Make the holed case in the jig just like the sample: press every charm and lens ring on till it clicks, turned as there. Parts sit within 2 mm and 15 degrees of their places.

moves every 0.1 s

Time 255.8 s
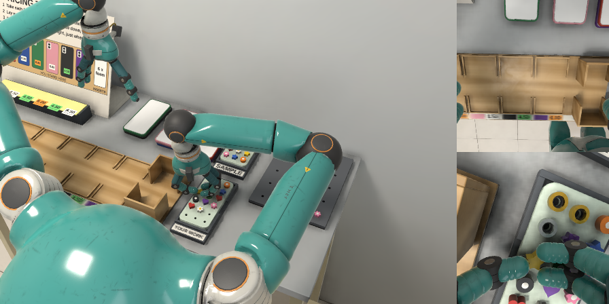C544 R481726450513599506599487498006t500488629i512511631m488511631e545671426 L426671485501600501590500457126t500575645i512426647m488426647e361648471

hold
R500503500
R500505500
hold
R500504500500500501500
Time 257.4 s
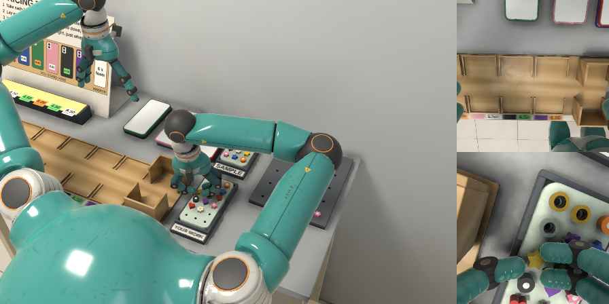C544 R480726450512599506599488498012t500485629i512514631m488513629e545671426 L426671485501600501590500457126t500575645i512426647m488426647e361648471

R512494501495500503500m500500501
R512500501494501503500
R506504500
R501505500499500500500
R500505500
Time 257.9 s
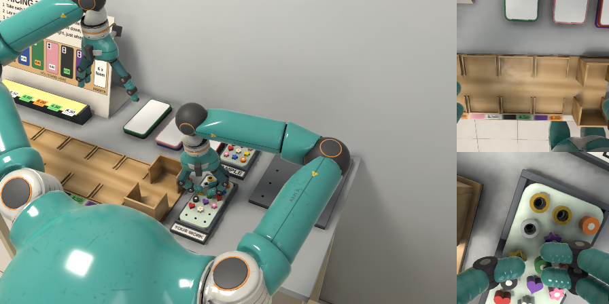C544 R484725450509600500600491498012t500485629i512514631m488514630e549672424 L426671485501600501590500457126t500575645i512426647m488426647e361648471

R500504500m500501500
Rt500499501
hold
Rt500498502
hold
R500499500t500498503
R500492500
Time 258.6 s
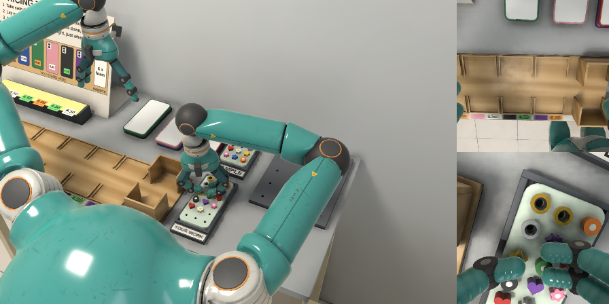C544 R484725450509600500600491498013t500485630i512514631m488514630e549672424 L426671485501600501590500457126t500575645i512426647m488426647e361648471

R508487498500503501500t500496502i500502500m500501500
R523485495500509501500t500499500
R540489491500516501500t500500499i500501500
R552494488500521502500e540497460
R558498487501523502500e541498452
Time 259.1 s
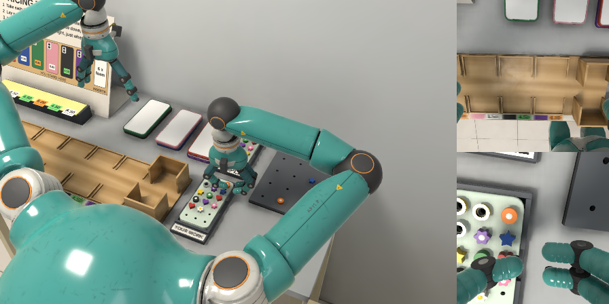C544 R504719446506600498596494471015t500483630i512515631m488515631e562670412 L426671485501600501590500457126t500575645i512426647m488426647e361648471

R560500487501524502500e538499447
R561500487501524502500
R560500486501524502500
R560502486501524502500
R560504487501524501500
